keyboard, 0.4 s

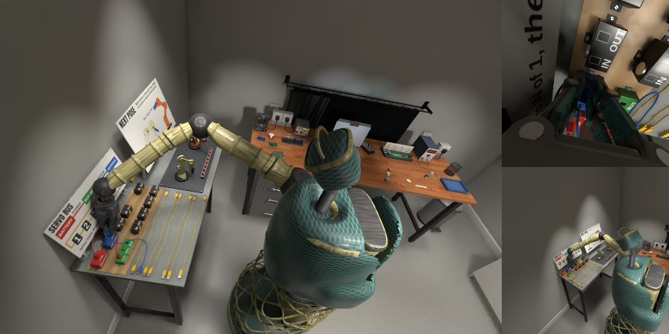R -498 1077 585, -3 96 -28, 100 1 -9, 13. Base. Camera 1140, 10 70 71, 99 -15 0

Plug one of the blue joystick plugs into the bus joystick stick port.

> f7 x13
